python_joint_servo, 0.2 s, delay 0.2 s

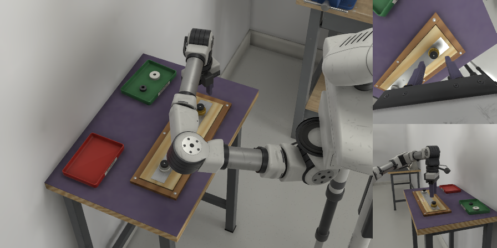R joints -16 104 74 111 71 99 134, 565 -293 95, 0 0 -100, -80 -61 0, 50. Torso joints 523. Base. Camera 491 1043 1496, 6 -65 -75, -100 -6 -3
arm.servo_j([-0.278, 1.819, 1.298, 1.934, 1.240, 1.727, 2.345])
arm.gripper.move(0.050)
torso.move(0.523)
base.move(0.000, 0.000, 0.000)

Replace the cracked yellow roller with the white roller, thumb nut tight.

arm.servo_j([-0.280, 1.780, 1.327, 1.953, 1.289, 1.708, 2.508])
